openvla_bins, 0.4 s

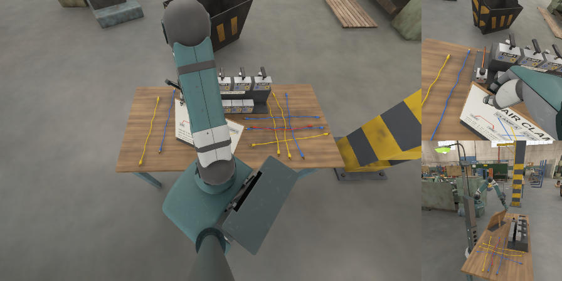R -161 -214 903, -41 57 71, 35 -62 70, 0, tips 16 39 124, 23 53 126, 5 53 126. Base. Head -51 63. Camera 1811, 0 -45 -89

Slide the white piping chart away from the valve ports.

126 132 126 128 126 123 0 128 128 128 128 128 128 128 128 128 128 128 128 128 128
